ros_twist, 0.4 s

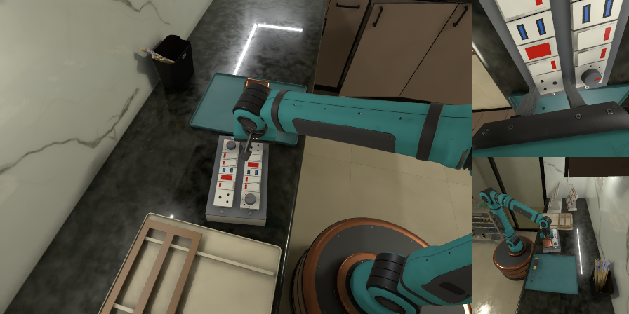R 501 -321 66, -1 -26 -96, 100 -5 0, 49. Base. Camera 513 157 692, 6 -57 -82, -100 -6 -3

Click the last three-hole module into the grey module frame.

twist: {linear: {x: -0.001, y: -0.002, z: -0.001}, angular: {x: 0.00, y: 0.00, z: 0.00}}
gripper: {position: 0.062}
cmd_vel: {linear: {x: 0.000, y: 0.000}, angular: {z: 0.000}}
